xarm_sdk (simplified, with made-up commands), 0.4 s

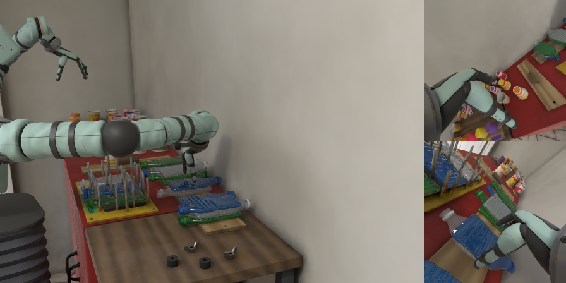R 592 -254 67, 0 0 -100, 20 98 0, 57, tips 13 -9 104, 13 86 105, 5 37 62. L 398 249 341, 0 0 -100, -100 0 0, 81, tips 13 10 103, 18 -89 104, 3 -90 105. Base. Camera -54 -1397 506, 52 82 -25, 84 -54 -2
right.set_servo_cartesian([592.0, -254.3, 66.7, -179.9, 0.0, 168.2])
right.set_gripper_position(605)
right.move_thumb(12.7, -8.5, 103.9)
right.move_index(12.6, 86.0, 104.8)
right.move_middle(5.4, 36.8, 62.2)
left.set_servo_cartesian([397.8, 249.3, 341.0, 179.9, -0.1, -90.0])
left.set_gripper_position(850)
left.move_thumb(12.7, 10.3, 103.3)
left.move_index(17.8, -89.0, 104.3)
left.move_middle(3.4, -89.5, 105.3)
base.move(0.0, 0.0, 0.0)

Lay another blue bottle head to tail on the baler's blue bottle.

right.set_servo_cartesian([591.9, -254.0, 40.5, -179.8, 0.0, 167.2])
right.set_gripper_position(609)
right.move_thumb(12.7, -8.7, 104.2)
right.move_index(12.6, 86.2, 105.1)
right.move_middle(5.4, 37.0, 61.5)
left.set_servo_cartesian([397.8, 249.3, 340.9, 179.9, -0.2, -90.0])
base.move(0.0, -0.2, 0.0)
